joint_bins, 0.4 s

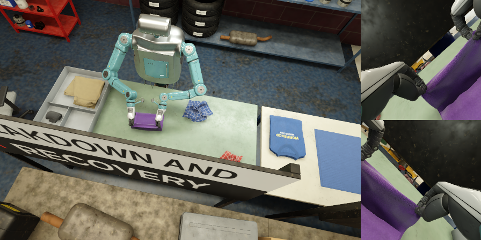R joints 47 26 -59 100 5 -67 56, 570 -91 108, 29 3 -96, 95 12 29, 0, tips 16 45 122, 16 61 125, 3 58 125. L joints 55 30 -73 105 4 -76 75, 546 104 108, 29 0 -96, -96 -2 -29, 0, tips 13 -46 122, 20 -51 123, 3 -55 125. Torso joints 356. Base. Camera 1244 325 1585, -46 -4 -89, -17 98 5

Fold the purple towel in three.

103 139 124 156 95 127 145 0 128 128 128 128 128 128 128 127 128 111 134 115 152 93 117 148 0 128 128 128 128 128 128 128 128 128 127 128 128 128
